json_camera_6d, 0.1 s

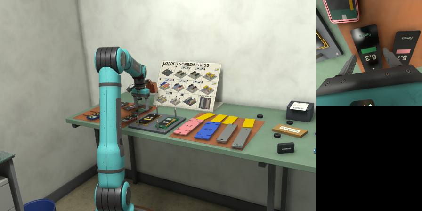R -102 10 2053, 7 95 31, -81 -13 58, 78. Base. Camera 683, -7 -95 -32
{"arm": {"position": [-0.102, 0.010, 2.053], "rotation": [-0.587, 0.293, -0.755, -0.807, -0.134, 0.576], "gripper": 0.078}, "base": [0.000, 0.000, 0.000]}

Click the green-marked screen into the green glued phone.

{"arm": {"position": [-0.102, 0.018, 2.056], "rotation": [-0.587, 0.294, -0.754, -0.807, -0.135, 0.575], "gripper": 0.078}, "base": [0.000, 0.000, 0.000]}
